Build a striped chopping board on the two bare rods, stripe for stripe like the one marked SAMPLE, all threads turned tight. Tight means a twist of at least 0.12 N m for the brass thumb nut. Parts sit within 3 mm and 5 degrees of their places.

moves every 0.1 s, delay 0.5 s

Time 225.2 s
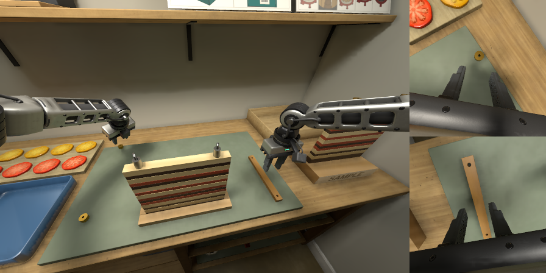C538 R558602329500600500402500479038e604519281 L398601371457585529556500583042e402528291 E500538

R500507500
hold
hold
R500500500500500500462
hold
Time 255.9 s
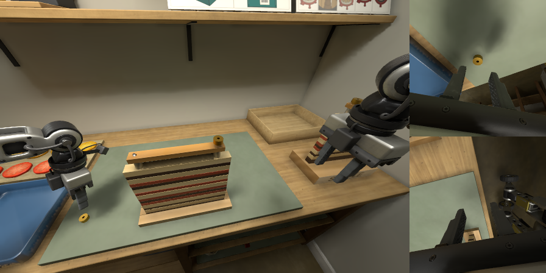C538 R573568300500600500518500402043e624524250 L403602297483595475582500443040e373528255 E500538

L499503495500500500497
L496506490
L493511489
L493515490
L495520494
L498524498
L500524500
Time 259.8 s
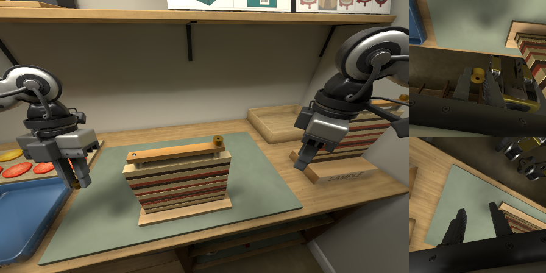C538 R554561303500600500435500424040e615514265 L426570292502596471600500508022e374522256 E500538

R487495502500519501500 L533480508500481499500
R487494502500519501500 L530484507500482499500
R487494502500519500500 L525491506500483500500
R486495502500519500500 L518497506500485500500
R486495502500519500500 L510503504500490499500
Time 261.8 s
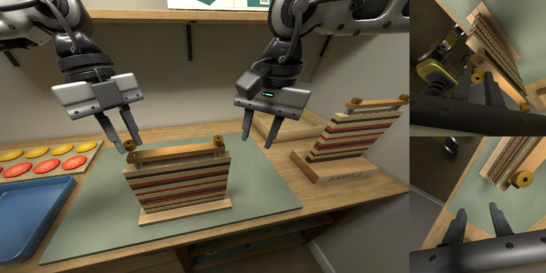C538 R525550306500600500417500556040e592494278 L459548299521596480568500573022e388505271 E500538

R489495501501519500500
R489495501500519500500
R489494501500519500500
R488495501500519500500
R488495502500519501500
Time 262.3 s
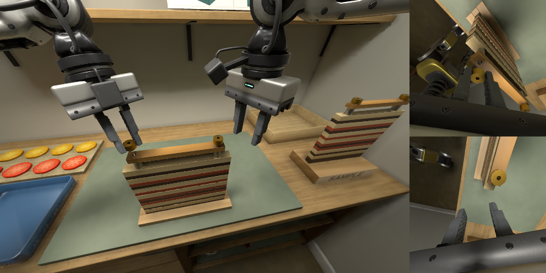C538 R520547307500600500442500582040e585488278 L459547299521596480568500573022e388505271 E500538

R487494502500519501500
R486493501500518500500
R486493501500516500500
R489495501500513500500
R493496501500509500500
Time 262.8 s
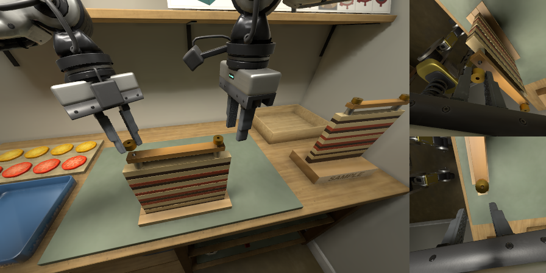C538 R513544308501600500475500597040e578484278 L459547299521596480568500573022e388505271 E500538

R496498500
R499499501500501500500
hold
R500501500
L500501500
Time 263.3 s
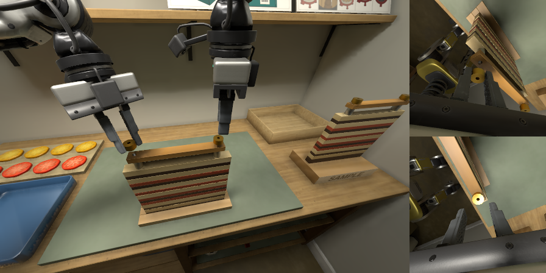C538 R506540308500600500507500600040e571480277 L459547299521596480568500573022e388505271 E500538

L499505502
L498510503
L498509503
L499506501e499499499
L500504500
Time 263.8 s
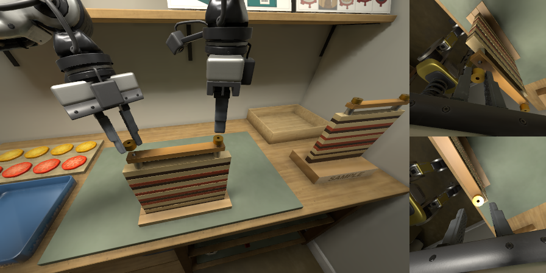C538 R505540309500600500511500599040e570480277 L459547299521596480568500573022e388505271 E500538

L501503500500501500500
L501502500500508499500
L501501500500515500500
L501501500500519500500
L501501500500519500500
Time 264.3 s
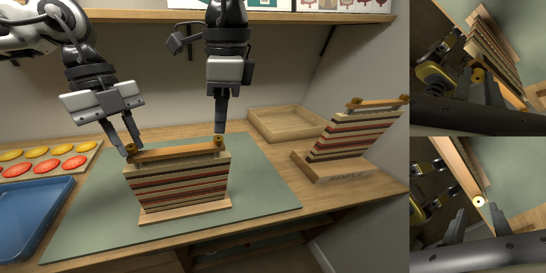C538 R505540309500600500511500599040e570480277 L459551300521595479568500573022e387506271 E500538

L501501500500519500500
L501501500500520500500
L501501500500520500500
L501502500500518500515
L501502500500511500500
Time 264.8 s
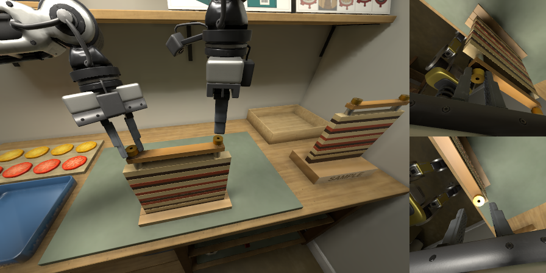C538 R505540309500600500511500599040e570480277 L459552300517596476581500559021e389507273 E500538

hold
hold
L500499500
L500500500502500500500
L500500501505500501500
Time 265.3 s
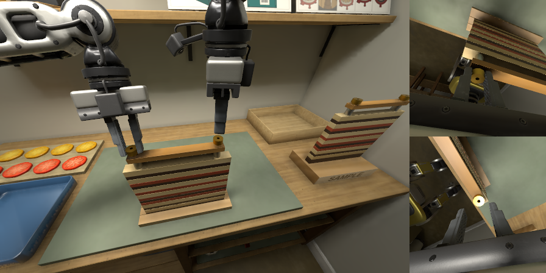C538 R505540309500600500511500599040e570480277 L459552299508596471596500527026e393507278 E500538

L500500501509500502500
L500500500512500503500
L500501500514500503500e497491491
L500501500513500503500
L500500500510500503500
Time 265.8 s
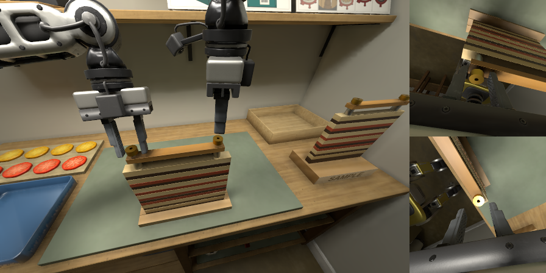C538 R505540309500600500511500599040e570480277 L459553299507596473597500524036e393507278 E500538

L500500500507500502500
hold
hold
hold
L500500500500500500464
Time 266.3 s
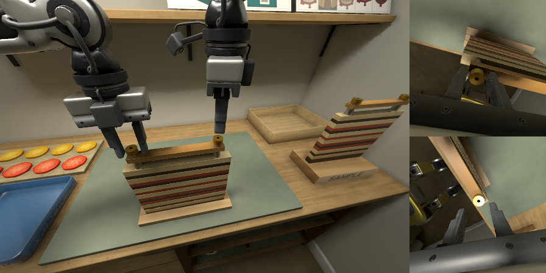C538 R505540309500600500511500599040e570480277 L459553300501600495597500524036e392503274 E500538

hold
hold
hold
L501500501500512500500
L501500501500534500500
L501500500500549500500
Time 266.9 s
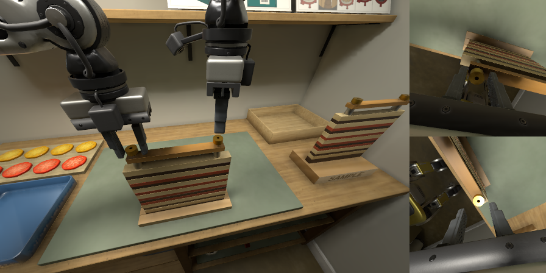C538 R505540309500600500511500599040e570480277 L459553300500600500597500524028e392503274 E500538

L502500500500554500500e499507504
L502500500500555500500
L502500500500555500500
L502500501500555500500
L502500501500555500500e501507504
